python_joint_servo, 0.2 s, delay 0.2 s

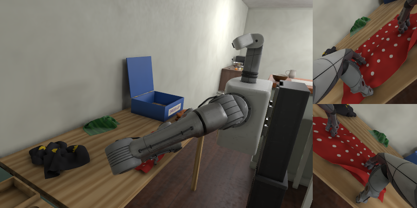R joints 32 44 -75 139 4 -93 81, 439 -105 797, 0 0 -100, 99 14 0, 94, tips 10 -4 134, 25 107 135, 6 105 135, -12 107 132. L joints 50 51 -92 138 8 -85 99, 454 115 796, 0 0 -100, -99 13 0, 85, tips 11 -3 135, 25 -100 135, 7 -108 135, -11 -100 131. Torso joints 692. Base. Camera -34 971 1426, 46 -84 -31, -86 -50 7
right.servo_j([0.558, 0.767, -1.301, 2.422, 0.073, -1.625, 1.421])
right.gripper.move(0.094)
right.move_thumb(0.010, -0.004, 0.134)
right.move_index(0.025, 0.107, 0.135)
right.move_middle(0.006, 0.105, 0.135)
right.move_ring(-0.012, 0.107, 0.132)
left.servo_j([0.870, 0.897, -1.614, 2.414, 0.146, -1.491, 1.727])
left.gripper.move(0.085)
left.move_thumb(0.011, -0.003, 0.135)
left.move_index(0.025, -0.100, 0.135)
left.move_middle(0.007, -0.108, 0.135)
left.move_ring(-0.011, -0.100, 0.131)
torso.move(0.692)
base.move(0.000, 0.000, 0.000)

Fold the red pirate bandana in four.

right.servo_j([0.561, 0.770, -1.296, 2.426, 0.088, -1.629, 1.419])
right.gripper.move(0.085)
right.move_thumb(0.011, 0.001, 0.134)
right.move_index(0.025, 0.100, 0.135)
right.move_middle(0.007, 0.100, 0.135)
right.move_ring(-0.012, 0.103, 0.132)
left.servo_j([0.871, 0.897, -1.613, 2.411, 0.158, -1.488, 1.725])
left.move_thumb(0.011, -0.001, 0.134)
left.move_index(0.025, -0.099, 0.135)
left.move_middle(0.007, -0.104, 0.136)
left.move_ring(-0.011, -0.098, 0.131)
